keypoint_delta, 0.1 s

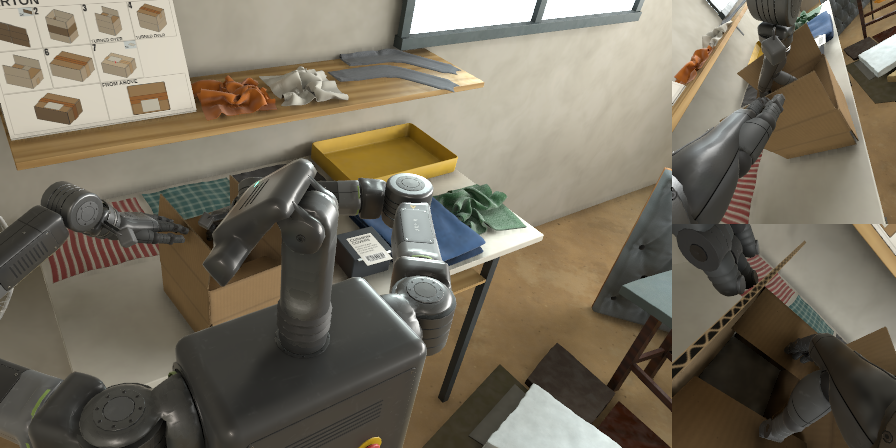R -168 835 990, 1 100 0, -62 0 78, 96, tips 14 -8 123, 21 106 124, 4 106 124, -12 107 122, -28 104 102. L -294 754 835, 3 100 4, -55 6 -84, 28, tips 55 -104 74, 27 -143 96, 4 -150 106, -18 -145 97, -40 -123 85. Base. Camera 1805, 6 60 80, 99 -10 0

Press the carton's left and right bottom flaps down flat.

R500501500499501500499500499t502500500i500500500m500501501r500500500l499500500 L510504509493499491498501498t500500500i501500500m501496495r500501501l500500500 B500500500
